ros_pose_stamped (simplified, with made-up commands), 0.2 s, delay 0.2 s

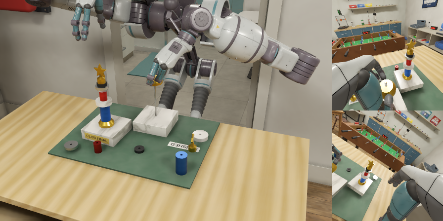R 637 -136 1168, 0 0 -100, 100 0 0, 119, tips 21 -14 152, 30 130 154, 6 130 155. L 698 133 1031, 0 -43 -90, -100 0 0, 29, tips 24 -25 134, 25 -92 135, 9 -56 79. Camera 1710 581 1558, -80 -32 -51, -36 93 -1
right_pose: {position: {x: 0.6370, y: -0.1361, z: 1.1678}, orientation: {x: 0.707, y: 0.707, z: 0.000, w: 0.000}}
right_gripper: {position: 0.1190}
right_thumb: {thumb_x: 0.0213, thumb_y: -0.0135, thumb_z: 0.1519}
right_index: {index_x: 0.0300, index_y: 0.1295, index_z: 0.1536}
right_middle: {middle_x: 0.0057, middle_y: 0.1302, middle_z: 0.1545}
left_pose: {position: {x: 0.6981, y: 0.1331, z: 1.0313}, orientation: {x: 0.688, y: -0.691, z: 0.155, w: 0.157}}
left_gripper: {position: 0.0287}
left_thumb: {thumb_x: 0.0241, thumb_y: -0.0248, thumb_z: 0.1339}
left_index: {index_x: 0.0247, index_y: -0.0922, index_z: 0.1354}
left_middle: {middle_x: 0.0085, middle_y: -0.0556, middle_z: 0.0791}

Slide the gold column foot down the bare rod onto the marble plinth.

right_pose: {position: {x: 0.6370, y: -0.1357, z: 1.1677}, orientation: {x: 0.707, y: 0.707, z: 0.000, w: 0.000}}
left_pose: {position: {x: 0.6983, y: 0.1331, z: 0.9369}, orientation: {x: 0.688, y: -0.691, z: 0.155, w: 0.157}}
left_gripper: {position: 0.0137}
left_thumb: {thumb_x: 0.0240, thumb_y: -0.0301, thumb_z: 0.1321}
left_index: {index_x: 0.0249, index_y: -0.0868, index_z: 0.1343}
